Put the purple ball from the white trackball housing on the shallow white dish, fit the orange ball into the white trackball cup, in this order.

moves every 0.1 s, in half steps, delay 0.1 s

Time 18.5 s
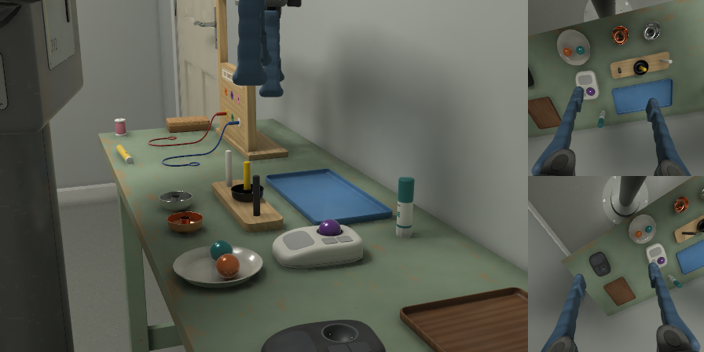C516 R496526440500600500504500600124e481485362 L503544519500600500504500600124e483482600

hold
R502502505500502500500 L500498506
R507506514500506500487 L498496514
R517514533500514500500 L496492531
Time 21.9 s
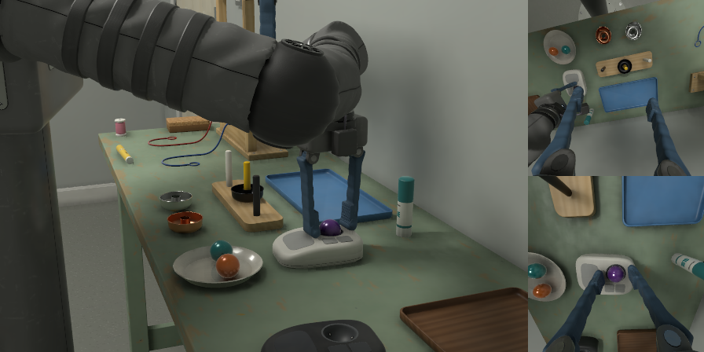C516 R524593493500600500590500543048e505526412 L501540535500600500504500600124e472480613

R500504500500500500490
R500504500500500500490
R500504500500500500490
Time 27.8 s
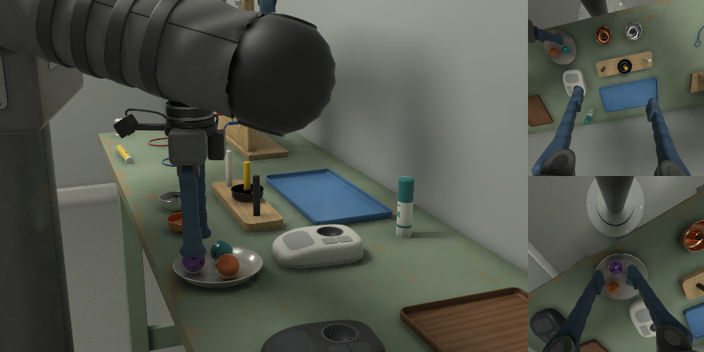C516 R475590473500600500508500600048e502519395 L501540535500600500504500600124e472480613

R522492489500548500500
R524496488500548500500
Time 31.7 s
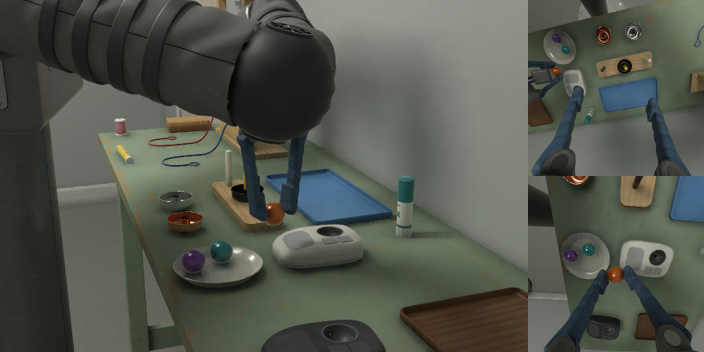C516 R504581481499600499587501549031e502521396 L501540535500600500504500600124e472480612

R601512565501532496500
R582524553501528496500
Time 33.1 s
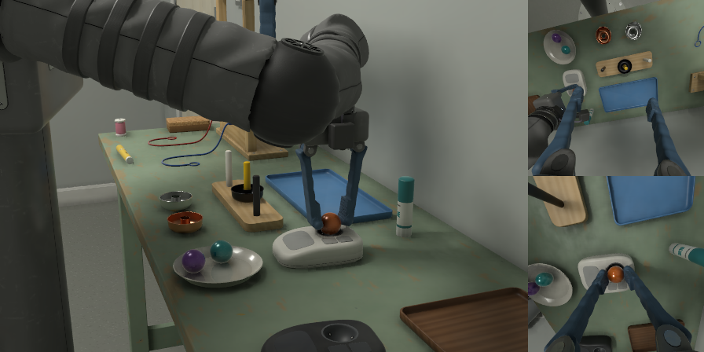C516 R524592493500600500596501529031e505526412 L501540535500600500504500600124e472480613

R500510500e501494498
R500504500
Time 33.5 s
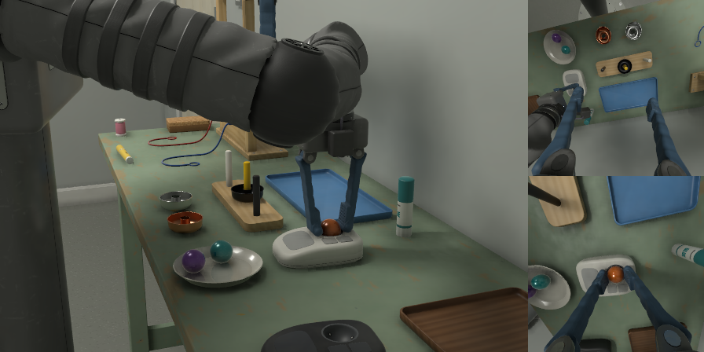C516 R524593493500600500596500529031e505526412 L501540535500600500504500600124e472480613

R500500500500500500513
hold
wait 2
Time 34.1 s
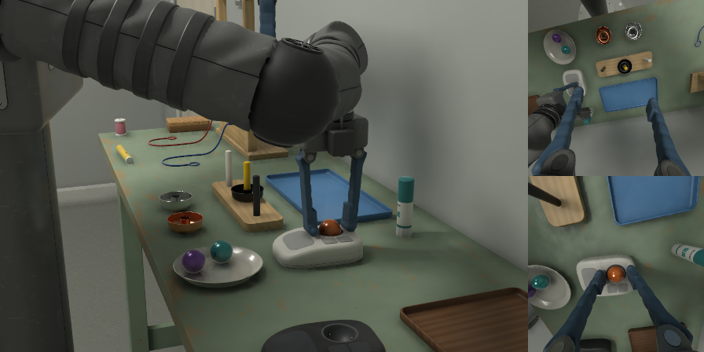C516 R524593493500600500596500529044e505526412 L501540535500600500504500600124e472480613

R500496500500500500508
R500486500
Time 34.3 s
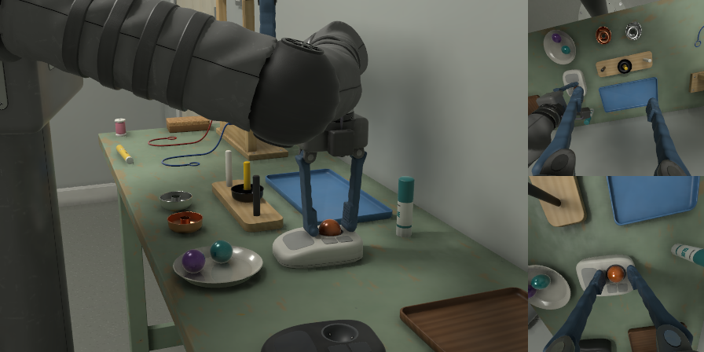C516 R524593493500600500596500529044e505526412 L501540535500600500504500600124e472480613

R500468500
R498446499
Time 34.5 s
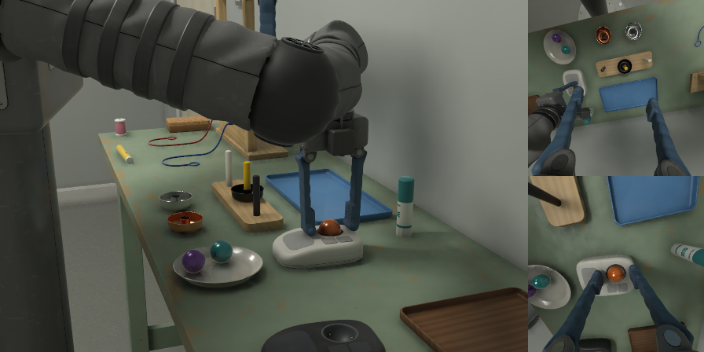C516 R524593493500600500596500529052e505526412 L501540535500600500504500600124e472480613

R493424497500500500540
R485402494500500500540
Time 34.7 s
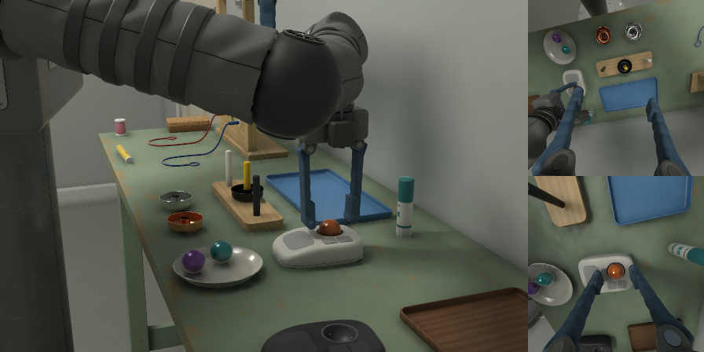C516 R524589493500600500596500529052e506523412 L501540535500600500504500600124e472480613

R477398493500500500540
R470406490500500500532
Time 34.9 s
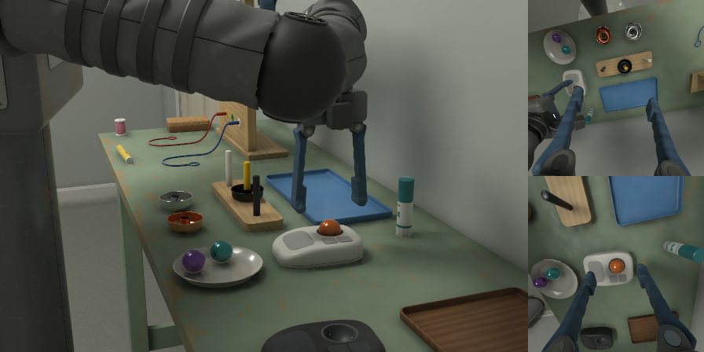C516 R523581493500600500596500529092e507519411 L501540535500600500504500600124e472480613

R470428490499500502500e504464489
R473452491
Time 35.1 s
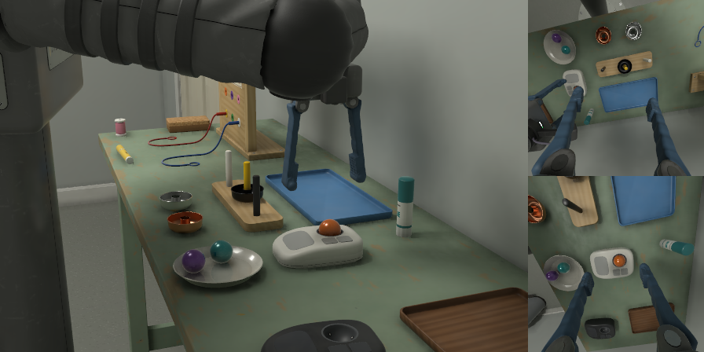C516 R520573492501600500596499529092e507513409 L501540535500600500504500600124e472480613

R483474495
R490488498
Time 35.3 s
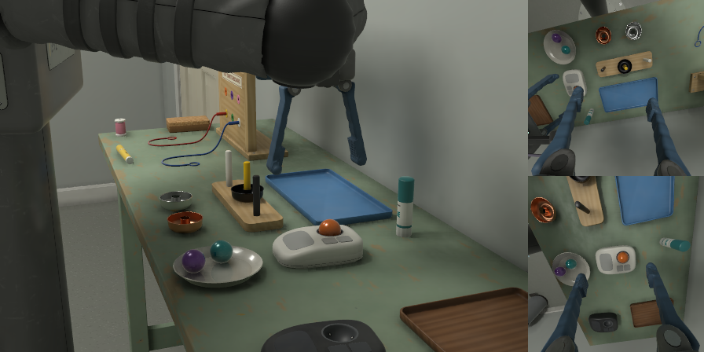C516 R518567491501600500596499529124e508511408 L501540535500600500504500600124e472480613

R496496499
hold
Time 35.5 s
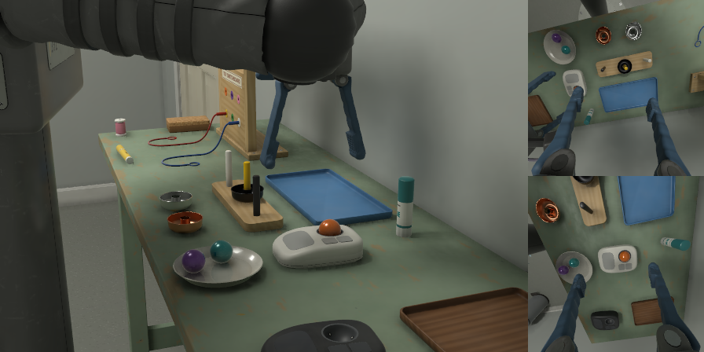C516 R517566491500600500596500529124e508510408 L501540535500600500504500600124e472480613

hold
hold
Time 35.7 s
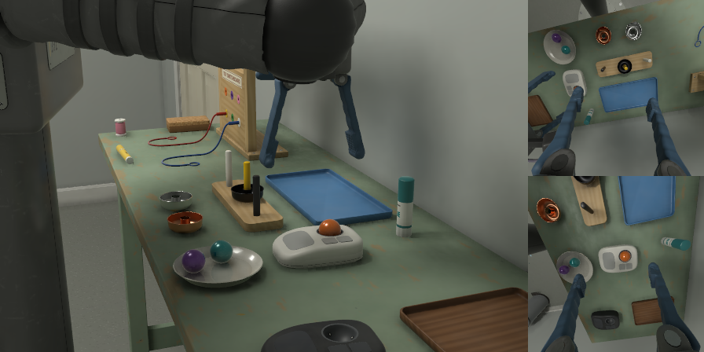C516 R517566491500600500596500529124e508510408 L501540535500600500504500600124e472480613

hold
hold
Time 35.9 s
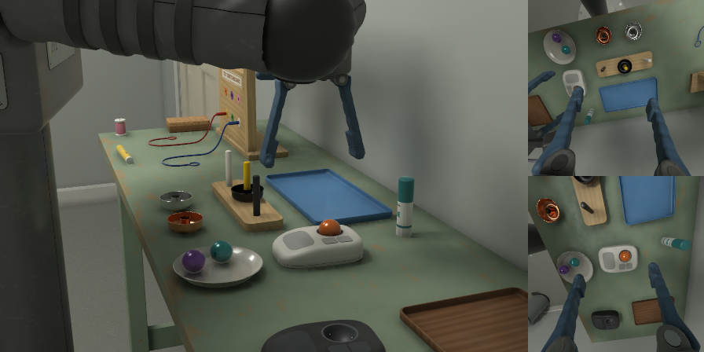C516 R517566491500600500596500529124e508510408 L501540535500600500504500600124e472480613

hold
hold
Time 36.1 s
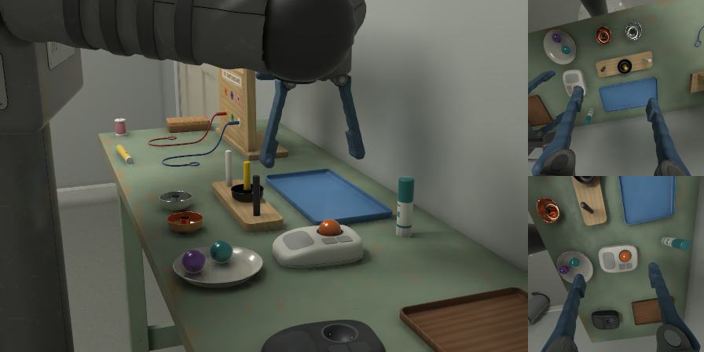C516 R517566491500600500596500529124e508510408 L501540535500600500504500600124e472480613

hold
hold
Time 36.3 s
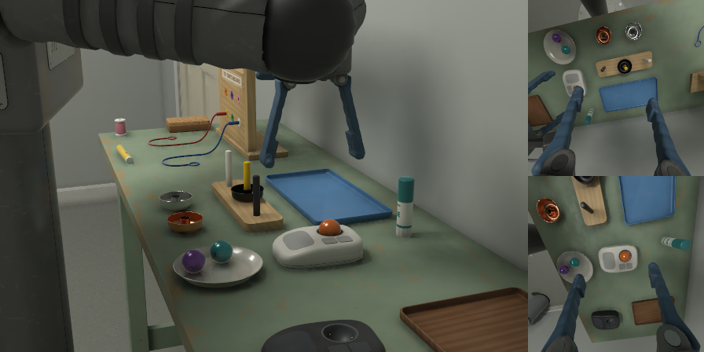C516 R517566491500600500596500529124e508510408 L501540535500600500504500600124e472480613

done
